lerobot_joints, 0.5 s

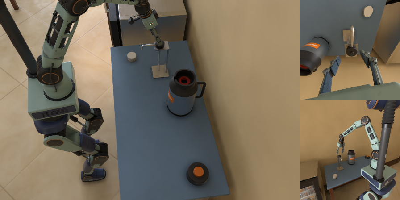R joints -1 25 27 101 -26 41 34, 567 194 322, 33 4 -94, -13 99 -1, 76. Torso joints 380. Camera 278 -820 1334, 13 52 -84, 97 -24 0
{"j1.pos": -0.9, "j2.pos": 25.1, "j3.pos": 27.3, "j4.pos": 100.8, "j5.pos": -26.3, "j6.pos": 40.8, "j7.pos": 34.1, "grip.pos": 55, "t1.pos": 380.2}

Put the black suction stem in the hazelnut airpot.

{"j1.pos": -1.9, "j2.pos": 25.8, "j3.pos": 26.9, "j4.pos": 100.8, "j5.pos": -26.8, "j6.pos": 40.1, "j7.pos": 35.0, "grip.pos": 55, "t1.pos": 380.1}
